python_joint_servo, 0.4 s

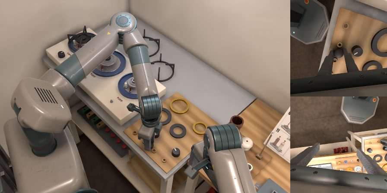R joints 125 54 -92 124 -58 100 -108, 432 -263 274, 0 0 -100, 0 100 0, 128. L joints 104 25 -109 131 -89 72 -126, 423 76 24, 0 1 -100, 75 66 0, 33. Torso joints 646. Base. Camera 108 -522 1135, 28 58 -77, 90 -44 0
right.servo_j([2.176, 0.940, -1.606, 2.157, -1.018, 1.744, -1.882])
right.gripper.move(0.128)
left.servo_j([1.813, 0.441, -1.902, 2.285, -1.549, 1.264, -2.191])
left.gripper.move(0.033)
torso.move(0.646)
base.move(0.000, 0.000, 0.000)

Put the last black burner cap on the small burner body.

right.servo_j([2.176, 0.938, -1.606, 2.158, -1.019, 1.743, -1.880])
left.servo_j([1.929, 0.617, -1.855, 2.301, -1.398, 1.332, -2.152])
left.gripper.move(0.023)
